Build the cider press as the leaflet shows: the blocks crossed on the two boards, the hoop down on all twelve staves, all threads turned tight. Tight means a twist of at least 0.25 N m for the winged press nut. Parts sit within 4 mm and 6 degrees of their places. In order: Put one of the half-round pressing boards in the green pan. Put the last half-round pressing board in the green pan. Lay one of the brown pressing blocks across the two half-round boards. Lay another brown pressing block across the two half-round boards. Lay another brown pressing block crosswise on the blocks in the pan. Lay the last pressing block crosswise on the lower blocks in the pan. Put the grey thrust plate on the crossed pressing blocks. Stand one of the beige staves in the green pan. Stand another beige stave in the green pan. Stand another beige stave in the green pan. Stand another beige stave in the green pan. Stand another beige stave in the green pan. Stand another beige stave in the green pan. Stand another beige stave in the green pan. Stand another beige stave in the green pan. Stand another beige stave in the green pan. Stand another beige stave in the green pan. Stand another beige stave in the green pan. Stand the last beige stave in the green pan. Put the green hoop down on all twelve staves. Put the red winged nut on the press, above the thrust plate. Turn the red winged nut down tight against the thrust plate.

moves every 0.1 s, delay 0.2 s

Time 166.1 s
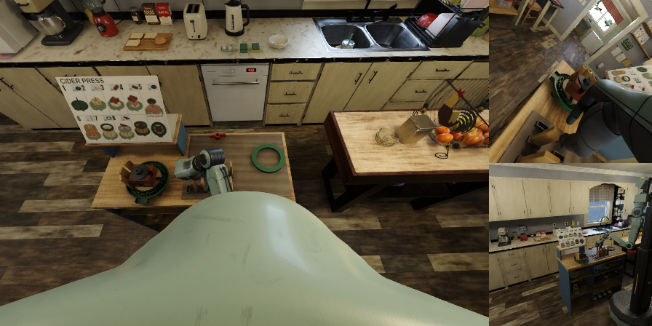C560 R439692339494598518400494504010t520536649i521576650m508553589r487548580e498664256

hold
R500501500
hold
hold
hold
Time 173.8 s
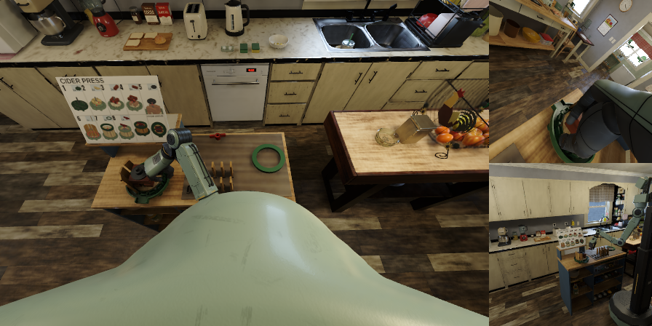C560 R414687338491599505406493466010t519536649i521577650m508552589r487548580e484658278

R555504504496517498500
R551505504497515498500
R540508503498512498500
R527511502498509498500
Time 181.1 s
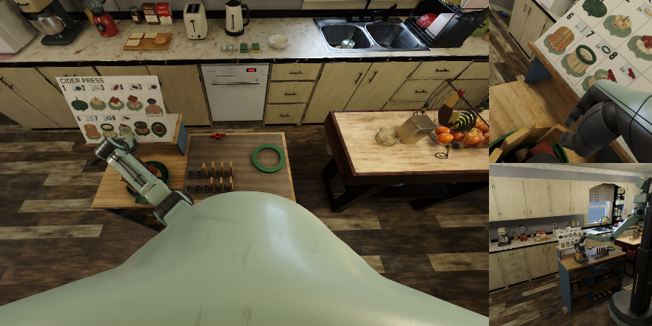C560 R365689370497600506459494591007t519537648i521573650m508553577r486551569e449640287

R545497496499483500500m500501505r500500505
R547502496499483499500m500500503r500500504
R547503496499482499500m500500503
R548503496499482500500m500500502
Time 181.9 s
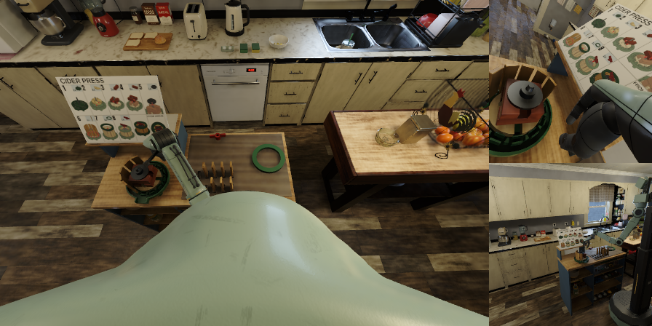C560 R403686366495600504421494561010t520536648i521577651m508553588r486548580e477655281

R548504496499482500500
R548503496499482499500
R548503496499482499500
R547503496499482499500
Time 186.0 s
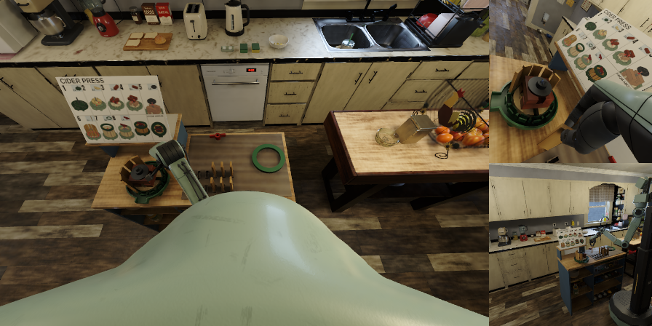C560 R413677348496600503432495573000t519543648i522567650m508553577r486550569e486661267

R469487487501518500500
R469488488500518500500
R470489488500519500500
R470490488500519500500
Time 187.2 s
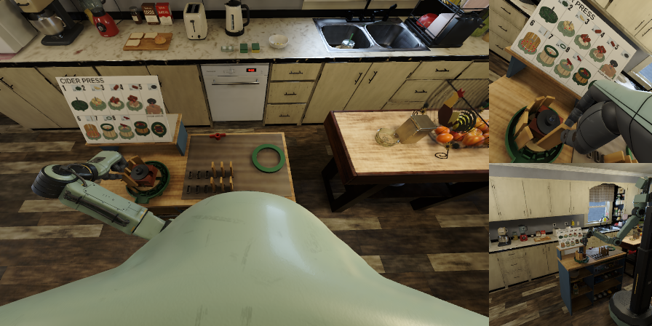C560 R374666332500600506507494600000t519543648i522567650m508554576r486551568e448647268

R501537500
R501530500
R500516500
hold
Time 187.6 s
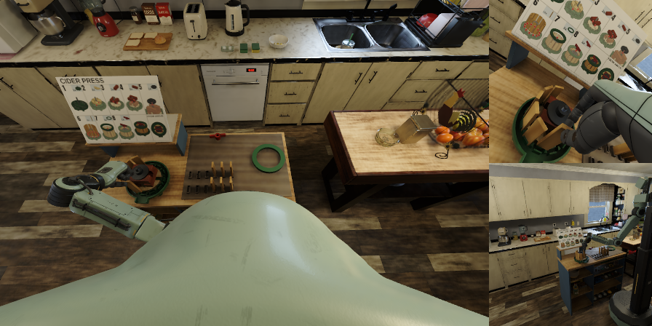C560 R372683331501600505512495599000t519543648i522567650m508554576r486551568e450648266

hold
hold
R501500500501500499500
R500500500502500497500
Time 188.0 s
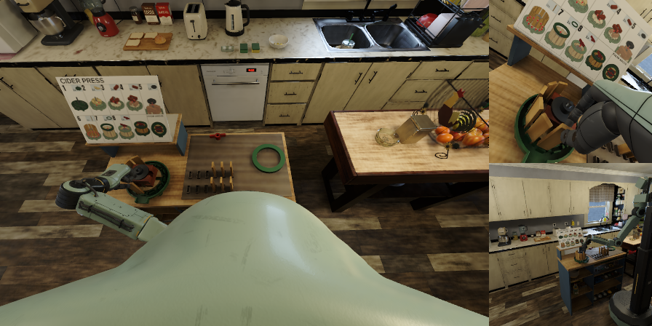C560 R372687331500600506512494599000t519543648i522567650m508554576r486551568e451649266

R499502500
R499504500
R501508500
R501512500
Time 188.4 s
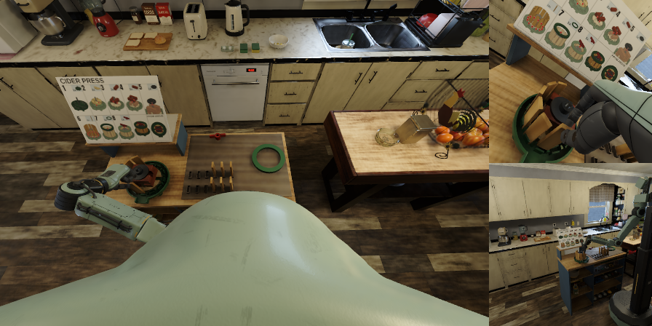C560 R372687332503600507511492599000t519543648i522567650m508554576r486551568e450649266

R500514501
R500513500
R500508500
hold
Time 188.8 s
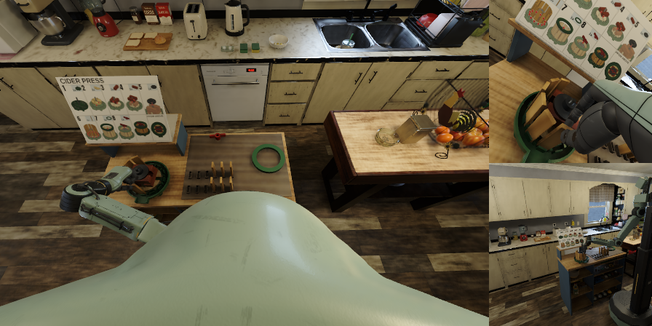C560 R372692332503600507511492599000t519543648i522567650m508554576r486551568e450649266

hold
Rt501507498i501493497
R500500500t500502499i500498499
Rt500499500i500501500
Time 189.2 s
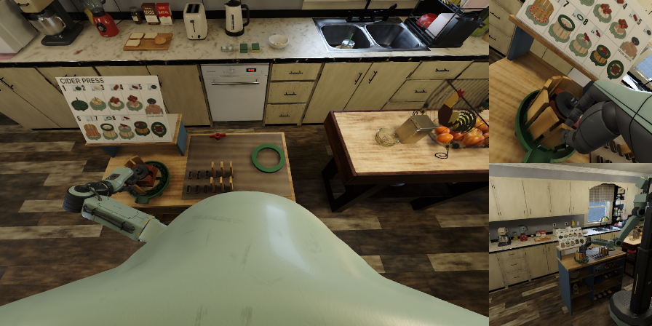C560 R372694332503600507511492599000t519543648i522567650m508554576r486551568e451649266

hold
Rt500499500i500501500
R501498500i500501500
R503487501500499500500t500497500i499503500
R507478502500497500500t501494500i499507500m500499503r500499503
R518479506500491500500i499507500m500498505r500498507
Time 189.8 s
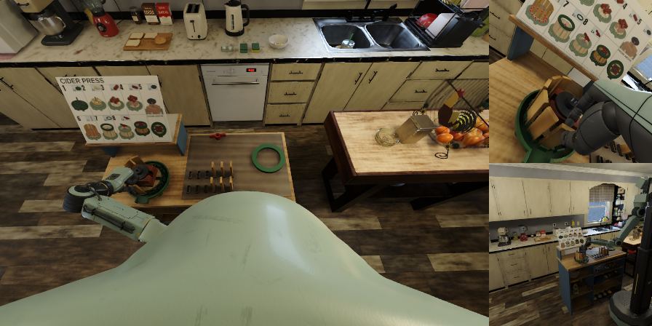C560 R372693332503600507511492599002t519541648i522569650m508554576r486551568e451649265

R530487510499485500500t500497500m500499509r500497508
R536494512499482500500r500498508
R536499512500482500500t500501500m500501505r500499505
R535501512500482500500m500500503r500500503
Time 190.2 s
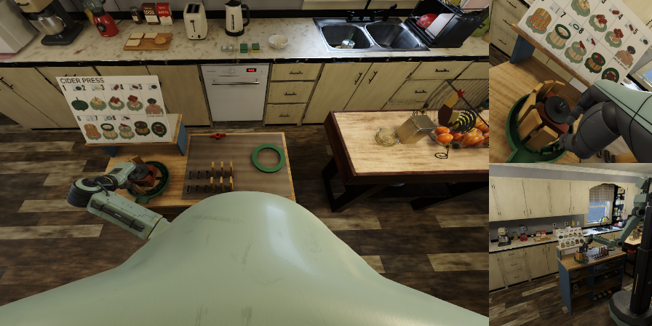C560 R380686334502600507498493600009t520535648i521576650m508552581r486549574e459654265

R534502512500482500500m500500503r500500502
R534502512500482501500
R535502511500482501500m499500502
R535502511500482500500
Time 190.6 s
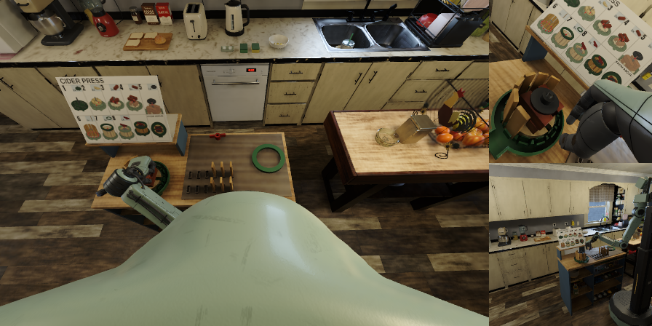C560 R395685339500600507470493595009t519536648i521576650m508553587r486548579e475660263

R535502512499482500500m500500501
R534502512499482500500m500500501
R534502512500482500500
R535502512500482500500
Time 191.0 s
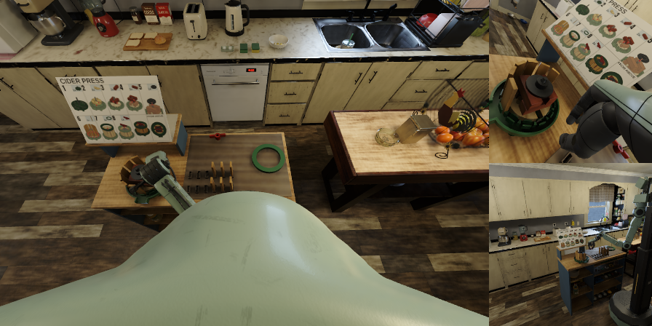C560 R410686344497600506445494583009t520536648i521576650m508552589r486548580e487663261

R535502512500482500500
R534502512499482499500
R534502512499482499500
R534502512499482499500
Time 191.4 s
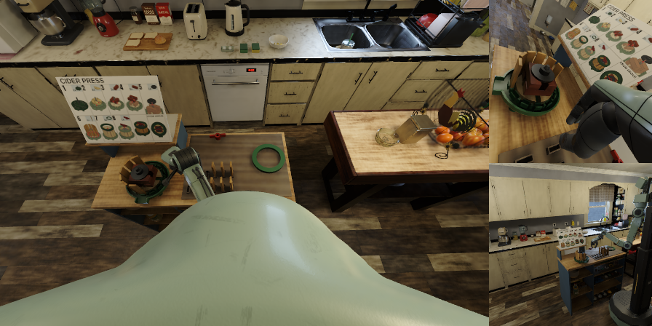C560 R425687350495600505424493565009t520536648i521576650m508552590r486548580e493663261

R535502512499482499500
R535501512500482499500
R534502512499482499500
R534502512499482499500
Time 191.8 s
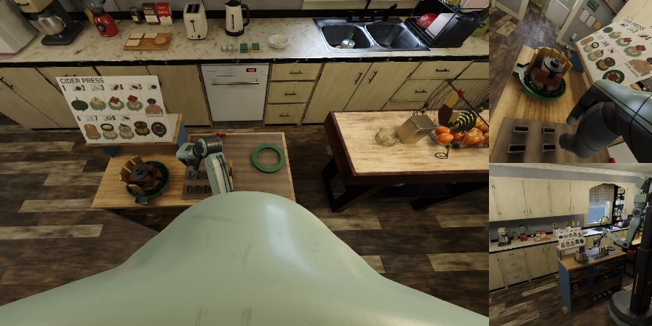C560 R440688355495600503409494542009t520536648i521576650m508552590r486548580e495662267

R533502512499483499500
R528506510499486499500
R521510508499489499500
R511507504500493499500
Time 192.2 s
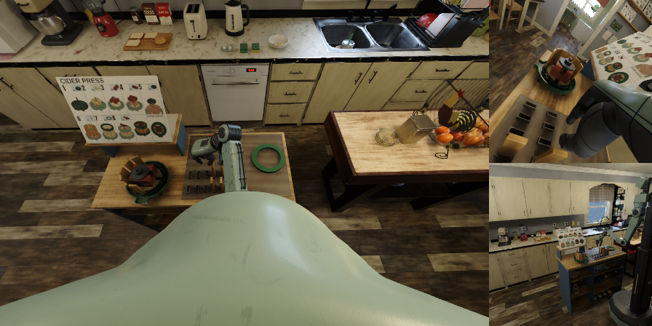C560 R455689360495600501401494516009t520536648i521576650m508552590r486548580e498660278

R503502501
hold
hold
hold
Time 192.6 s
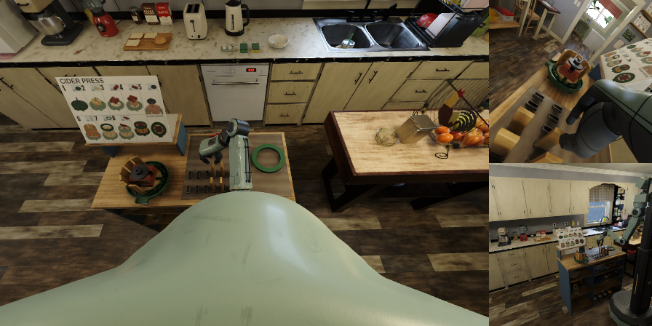C560 R461692362495600500400495504009t520536648i521576650m508552590r486548580e499658282

R501509500
R500518500
R500520500
R500517500
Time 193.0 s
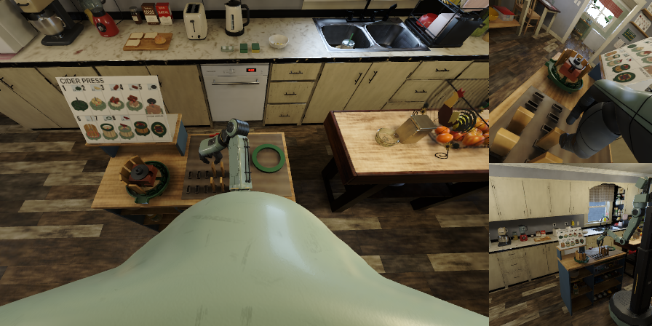C560 R461693362495600501400495505009t520536648i521576650m508552590r486548580e499658282

R500510500
hold
hold
hold
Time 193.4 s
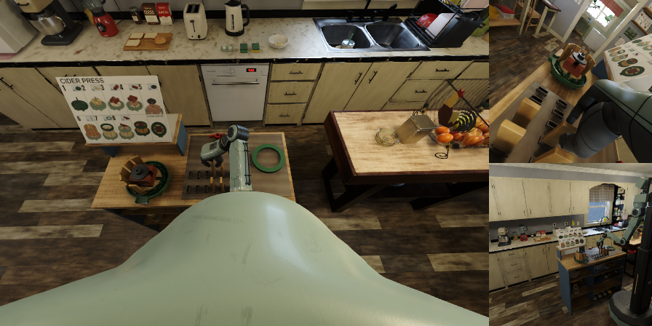C560 R461700362495600500400495505009t520536648i521576650m508552590r486548580e499659281

R500501499t500501500i500499500
Rt500504500i500495500
hold
Rt500504500i501495500
Rt500503500i501495500
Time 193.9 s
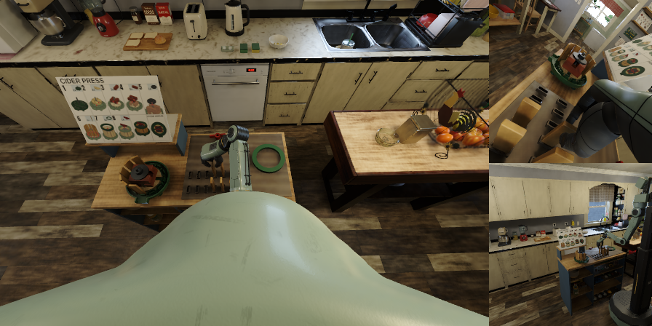C560 R461700362495600501400495505006t520538648i521574650m508552590r486548580e499659281

Rt500503500i501495500
Rt500503500i501495500
Rt500499500i500498500
Rt500503499i500496498m500500499r500500499
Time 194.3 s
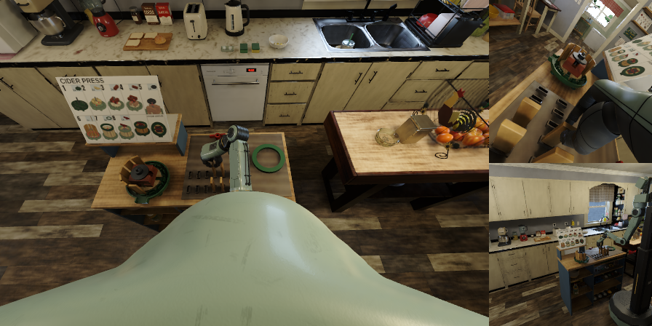C560 R461700362495600501400495505000t520542649i522569651m508552590r486548580e499659281

Rt501508498i501492497m500500496r500500497
Rt501511496i501490496r500500496
R500498500t501511497m500500496
R499487500499501500500m500500496r500500496
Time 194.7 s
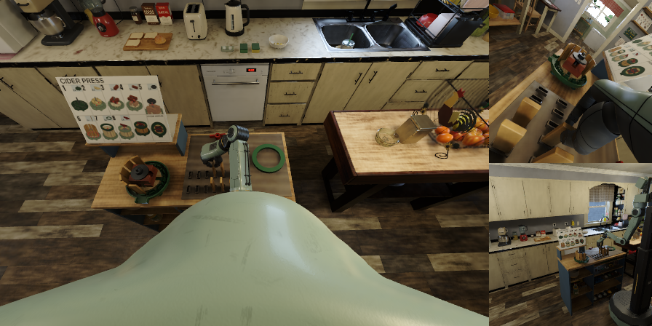C560 R461700362495600501400495505000t520542648i522567650m508553587r486548578e499659281

R496475501500503500500
R485473503500508500500m500500496r500500497
R473478503500514500500m500500496r500501497
R466484503500517500500
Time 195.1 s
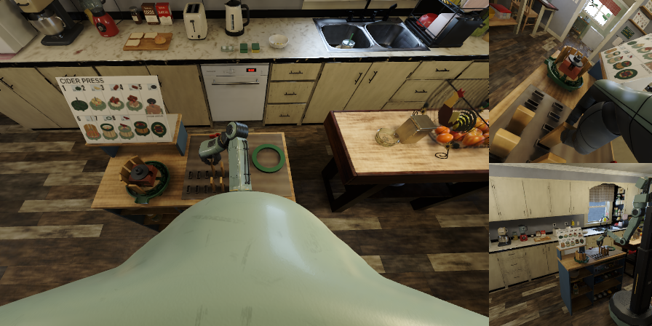C560 R460693362495600501400495508000t520543648i522567650m508553583r486548573e499658281

R465487503500518500500m500500497r500501497
R466489504500519501500m500500497r500501497
R466489504501519501500
R465488504501519500500m500501497r500501498
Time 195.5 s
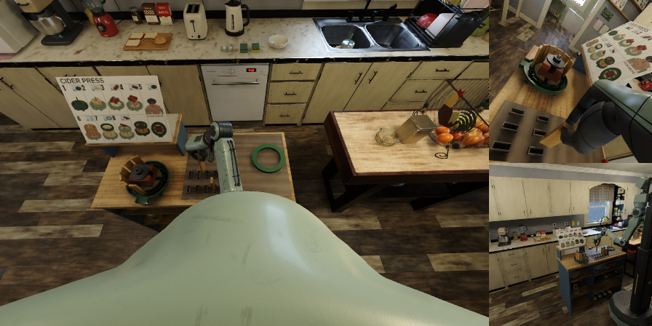C560 R445686364496600501406496534000t520543648i522567650m508553579r486549570e495659279

R465488504501519500500
R465488504501518501500r500502499
R465488504501518501500
R465488504501519500500
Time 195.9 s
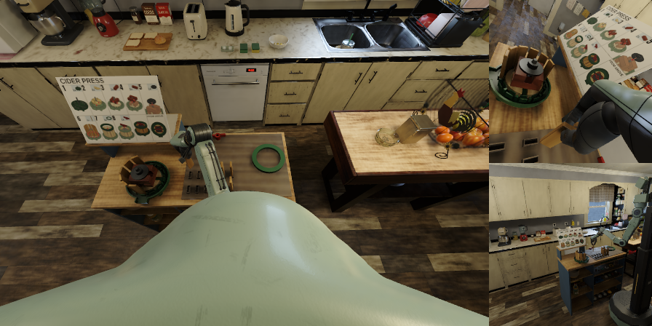C560 R430681365497600502420496559000t520543648i522567650m508554576r486550568e490659277

R466489503500519500500
R465488504501518500500
R465489504501518500500
R465488504501519500500
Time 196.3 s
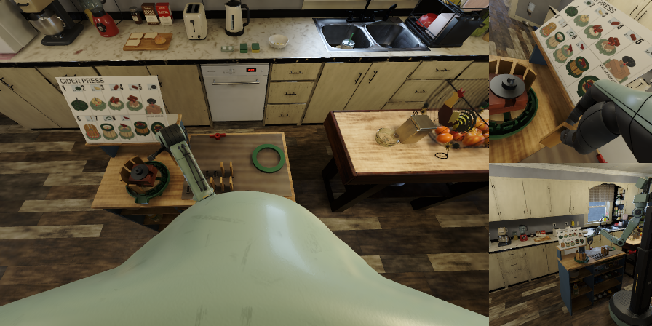C560 R415676367497600503440496580000t520543648i522567650m508554576r486552567e481657278

R465488504501519500500
R465488504500518500500
R465488503500518500500
R465488503501518500500
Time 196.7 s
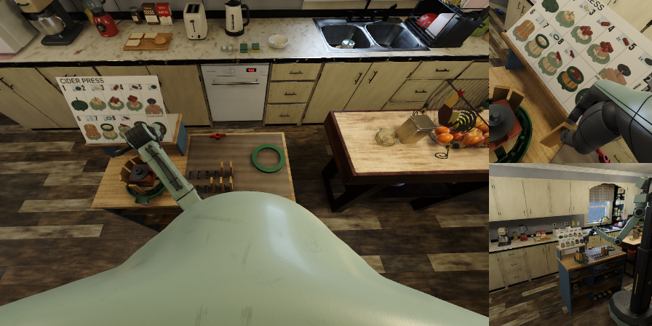C560 R399671369498600504464495593000t520543648i522567650m508554575r486552567e469653282

R465488504501519500500
R465488504501519500500
R467491503500517500500
R473506503500514500500
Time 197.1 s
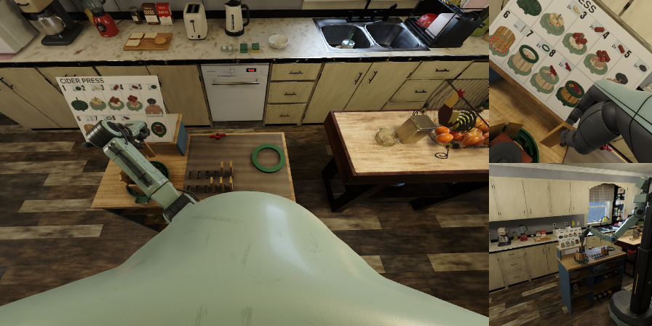C560 R384666371500600505493495600000t520543648i522567650m508554575r486552567e454644286

R481522502500510500500
R491535501501505500500
R498540501
R501538499
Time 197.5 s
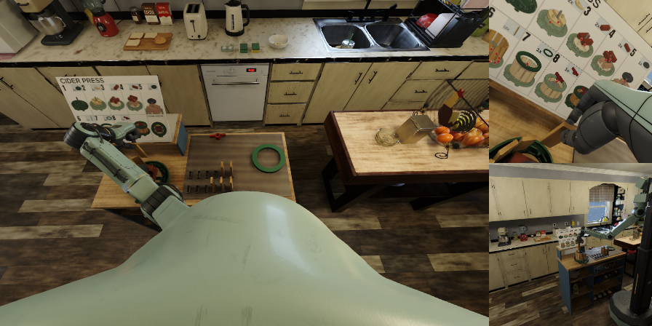C560 R373671372501600505512495599000t520543648i522567650m508554575r486552567e442633289

R502530499
R501517499
R501506500
hold
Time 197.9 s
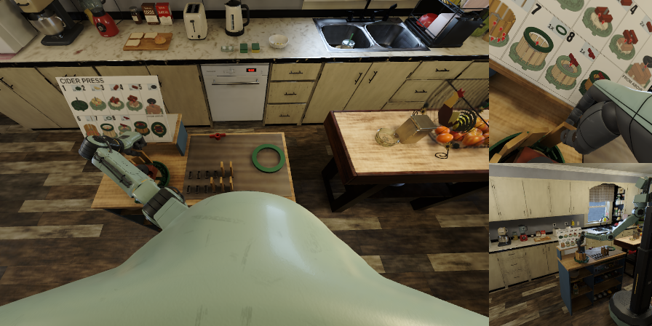C560 R373686372501600505512495599000t520543648i522567650m508554575r486552567e443635288

hold
R500504501498500501500
R500509502
R500512502
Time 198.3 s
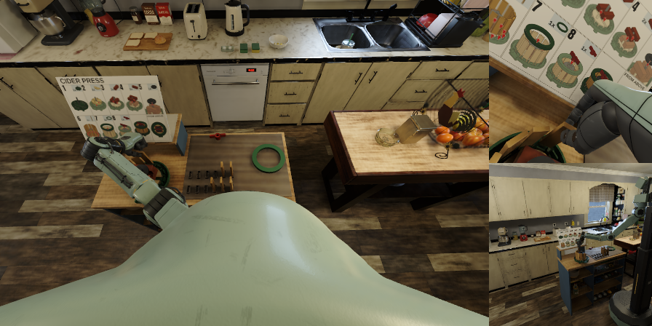C560 R373687372501600505512495599000t520543648i522567650m508554575r486552567e443635288

R500515500499500500500
R500516500
R500515500
R500509500
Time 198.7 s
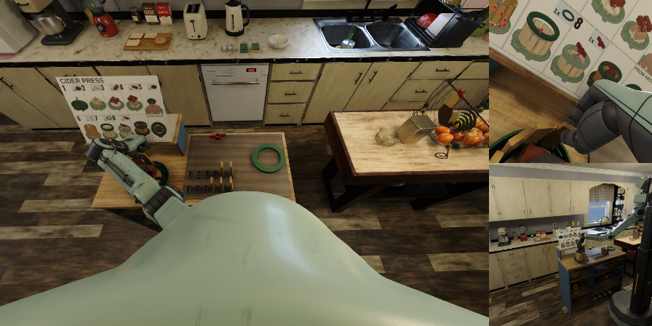C560 R373693372500600503512497599000t520543648i522567650m508554575r486552567e443634289

hold
hold
Rt501508498i501493498
R500499500t500503499i500498499
Rt500499500i500501500
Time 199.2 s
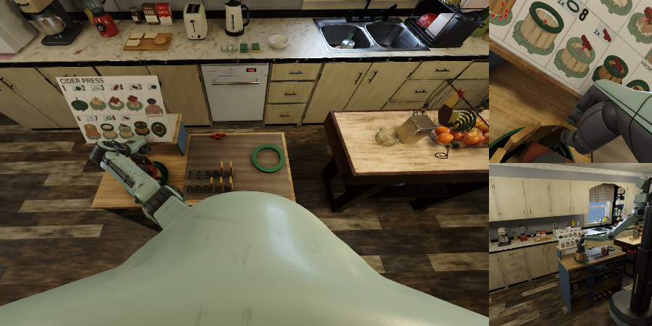C560 R373696373500600503512497599000t519543648i522567650m508554575r486552567e443634289

hold
Rt500499500
R501498500t500499500i500501500
R501487499500499500500t500497500i499503500
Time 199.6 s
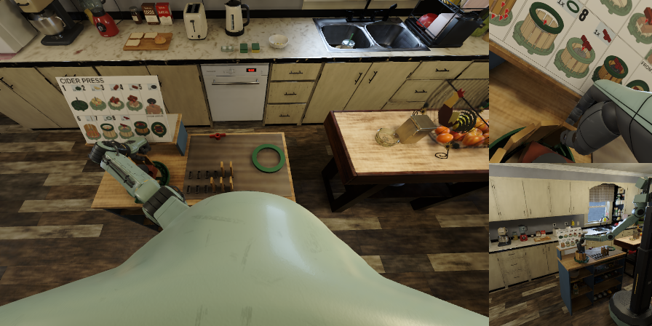C560 R373696372500600503512497599001t519541648i522568650m508554575r486552567e443634289

R503476498500498500500t501494500i499508500m500498503r500498503
R512477495500494499500t500495500i499507500m500499505r500497507
R521485490500490498500t500498500m500499510r500497509
R523491489500490499500r500498508
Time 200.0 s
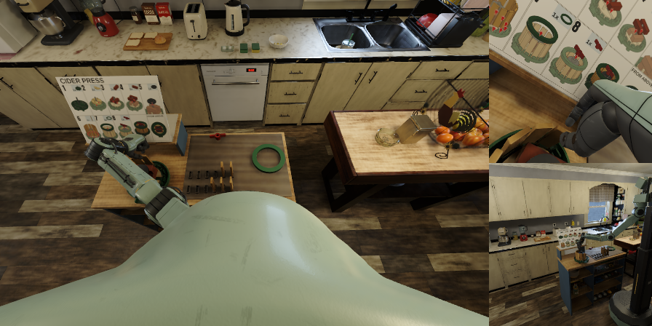C560 R374689372500600503509497600007t520537648i521573650m508553577r486551569e444636288

R514495494500494499500m500500504r500500505
R504499498m500500503r500500503
Rm500500503r500500502
hold
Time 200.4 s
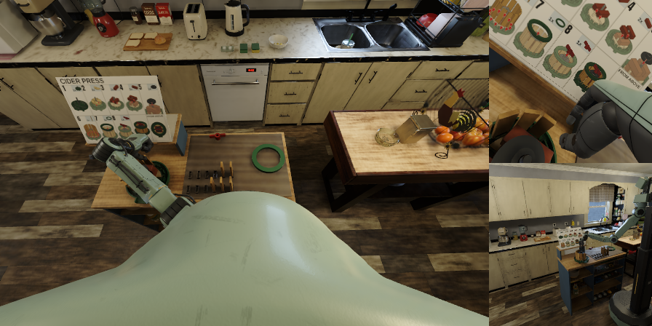C560 R381685369501600504498496600009t519536648i521576650m508552585r486548578e452644284

Rm500500503
hold
R502499500
hold
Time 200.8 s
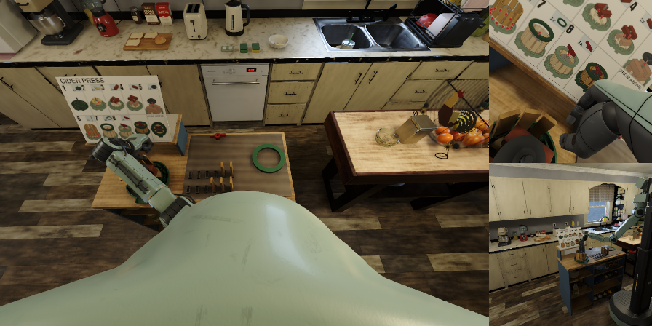C560 R381685368502600503498497600009t519536648i521576650m508552589r486548579e452644284

R500500500
hold
hold
R503499499500499500500
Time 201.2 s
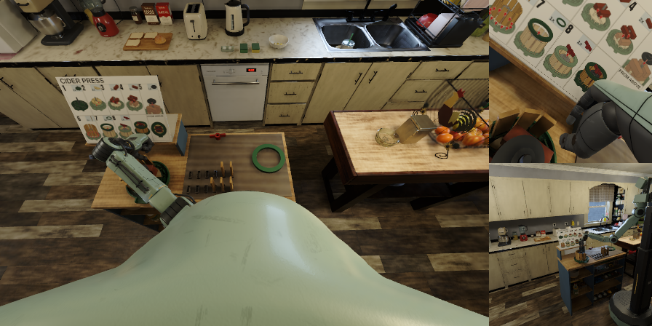C560 R381685368502600503498497600009t519536648i521576650m508552589r486548579e453644284

R513498499500494500500
R526498498500488499500
R535499497500484498500
R539501497501482498500
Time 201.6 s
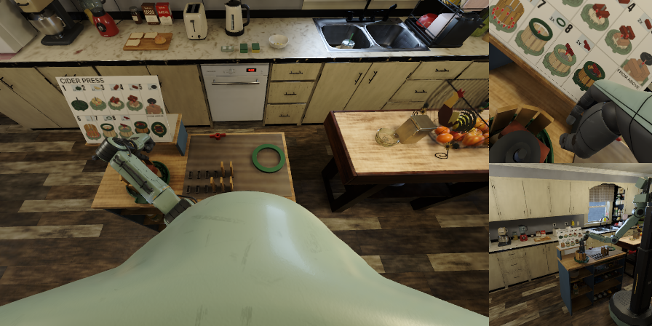C560 R385685368502600504491497600009t519536648i521576650m508552589r486548579e455645283

R540502497501481499500
R540503497500481499500
R540503497500481498500
R540503497501481498500
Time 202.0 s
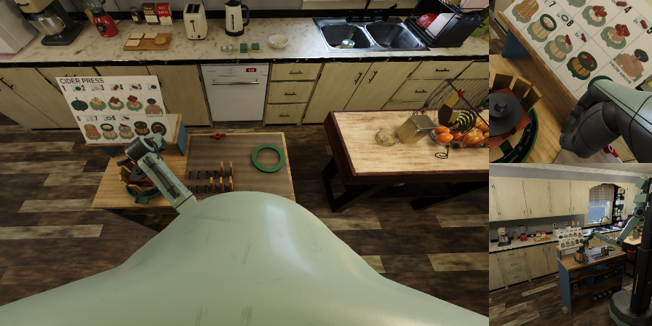C560 R402685367503600506464496593009t519536648i521576650m508552589r486548579e470654278

R540502497501481498500
R540502497501482498500
R540503497501482499500
R540503497501481499500
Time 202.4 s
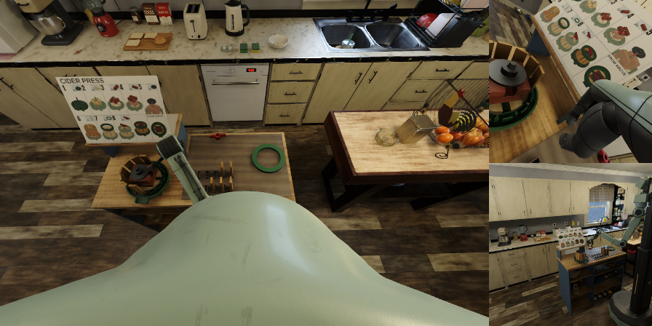C560 R420686365504600509439495579009t519536648i521576650m508552589r486548579e483659273

R540503497501481499500
R540503497501481499500
R541503497501481499500
R541503497501481498500
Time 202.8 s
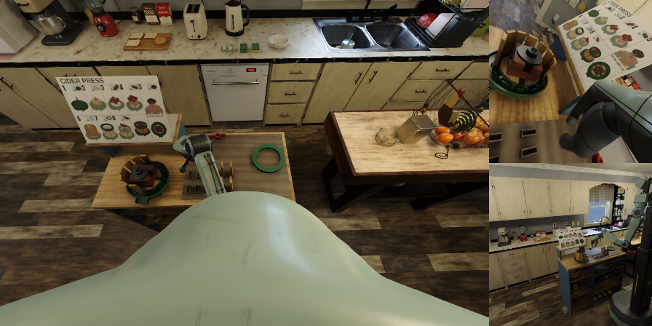C560 R437687364502599512419494558009t519536648i521576650m508552589r486548579e492662269

R540503497501482498500
R540503498501482499500
R541503498501481499500
R540503498501481499500
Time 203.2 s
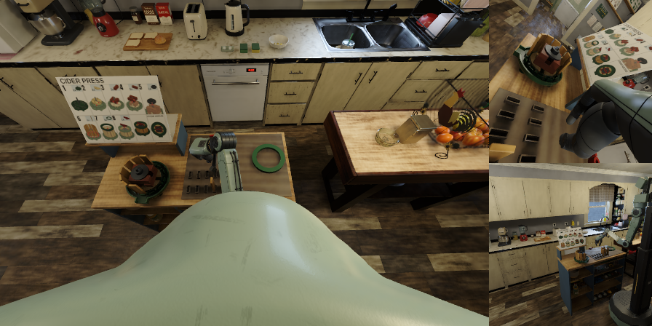C560 R455688363499599516406494533009t519536648i521576650m508552589r486548579e497662269

R534507498501485499500
R525511498500489499500
R513508499499493499500
R504502500
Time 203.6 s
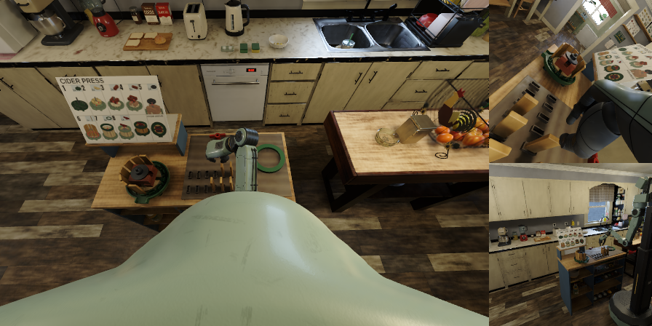C560 R470690362495598518401493508009t519536648i521576650m508552589r486548579e502661272

hold
hold
hold
hold
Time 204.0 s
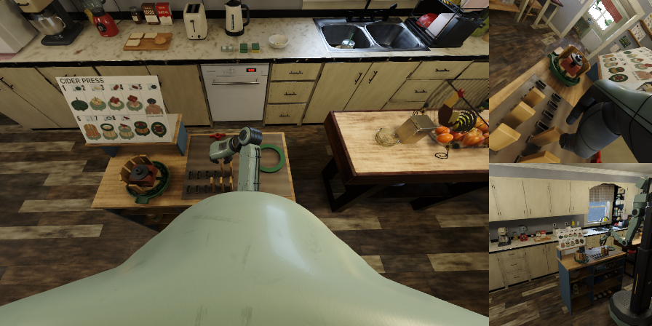C560 R473691361494598517400494503009t519536648i521576650m508552589r486548579e503661274

R500501501
R499501501
hold
hold
hold
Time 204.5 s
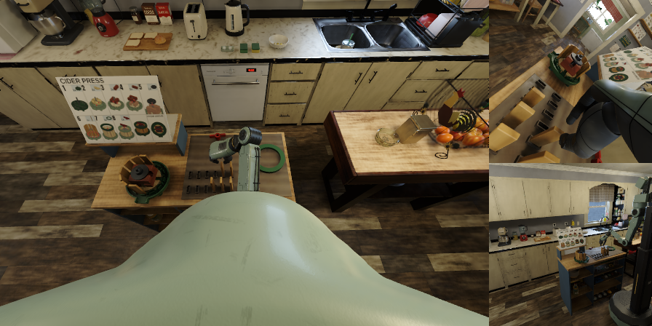C560 R472692362495598517400494504009t519536648i521576650m508552589r486548579e503661274

R500509500
R500518500
R500520499
R500516500
R501509500
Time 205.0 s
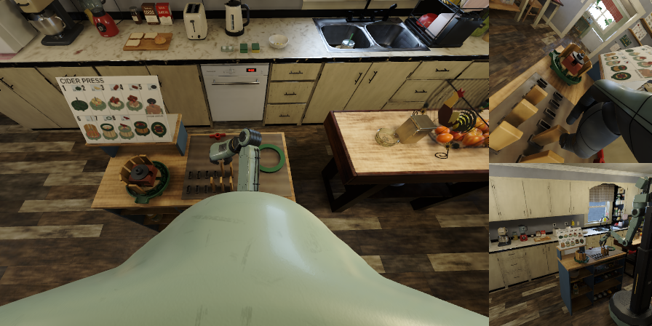C560 R472696362495598517400494504009t519536648i521576650m508552589r486548579e503661273

R501503500
hold
hold
Rt500501500i500499500
